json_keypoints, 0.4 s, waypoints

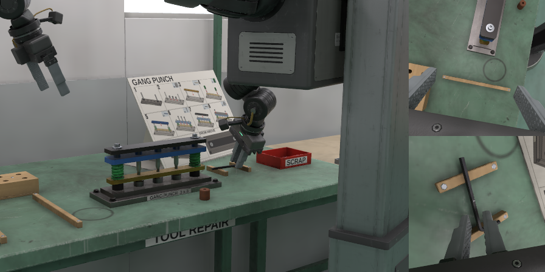R 412 -312 893, 46 -20 -86, 80 -33 50, 18. L 562 232 1143, -13 -39 -91, -95 32 0, 110. Base. Camera -500 1135 1293, 57 -80 -19, -81 -58 1
{"right": {"points": [356.3, -288.0, 996.4, 396.4, -305.9, 883.1, 426.7, -318.4, 902.1]}, "left": {"points": [577.4, 277.9, 1252.8, 500.2, 252.4, 1143.2, 623.4, 211.1, 1143.1]}, "base": [0.0, 0.0, 0.000]}

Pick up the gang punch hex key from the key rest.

{"right": {"points": [361.4, -290.6, 985.7, 401.9, -307.8, 872.5, 432.1, -320.4, 891.5]}, "left": {"points": [576.9, 277.6, 1253.2, 500.2, 252.1, 1143.3, 623.4, 210.8, 1143.6]}, "base": [0.4, 0.0, 0.000]}
